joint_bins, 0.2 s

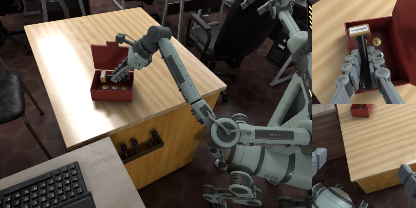R joints 102 76 -33 129 -64 91 51, 375 -210 1031, 64 46 -62, 37 -89 -28, 116. L joints 87 19 -57 66 -132 90 55, 799 131 839, 59 3 -81, 27 -95 16, 13. Torso joints 138. Camera 539 719 1378, 11 -67 -73, -96 -26 9

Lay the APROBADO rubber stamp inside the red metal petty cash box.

128 128 128 128 128 128 128 255 130 120 120 115 125 117 105 1 128
